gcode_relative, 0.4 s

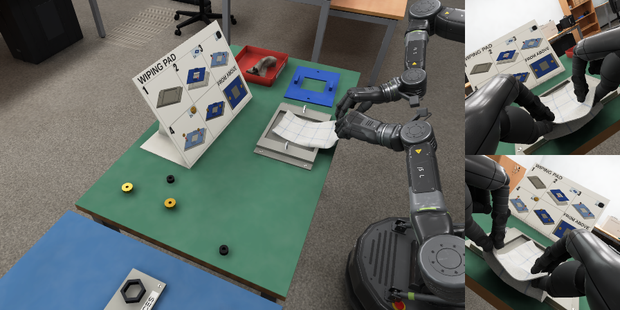R 470 -13 78, 40 33 -86, 86 18 47, 0, tips 15 38 126, 23 52 126, 6 51 127, -10 42 56, -22 42 51. L 456 71 94, 40 -33 -85, -86 17 -47, 0, tips 14 -40 125, 23 -49 125, 7 -50 126, -10 -43 56, -22 -42 51. Base. Camera 467 858 720, 28 -65 -71, -92 -40 0

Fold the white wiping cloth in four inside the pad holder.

T1 G91 G1 X29.7 Y-6.0 Z11.2 A-0.1 B11.3 C-1.3 S0.0
T1 M100 (ring) -0.4 1.6 -0.5
T2 G91 G1 X35.7 Y-5.2 Z15.0 A0.3 B11.5 C-1.3 S0.0
